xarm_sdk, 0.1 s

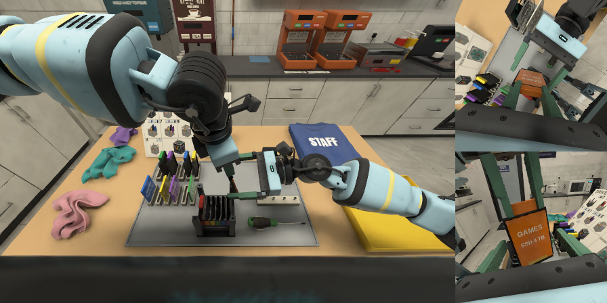R 368 -11 228, 2 98 -18, 99 2 17, 100. L 360 4 292, 18 -17 -97, -93 -34 -12, 39. Base. Head 0 46. Camera 116 0 587, 69 0 -72, 0 -100 0
right.set_servo_cartesian([367.7, -10.7, 228.2, 135.6, -75.8, 134.4])
right.set_gripper_position(773)
left.set_servo_cartesian([359.9, 3.5, 292.5, -173.0, -12.7, -71.5])
left.set_gripper_position(301)
base.move(0.0, 0.0, 0.0)
head.move(0.1, 46.0)

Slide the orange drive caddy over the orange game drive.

right.set_servo_cartesian([366.2, -8.6, 227.2, 135.8, -75.8, 134.3])
left.set_servo_cartesian([359.9, 3.5, 292.5, -178.6, -14.1, -48.2])
left.set_gripper_position(232)
head.move(0.2, 46.0)
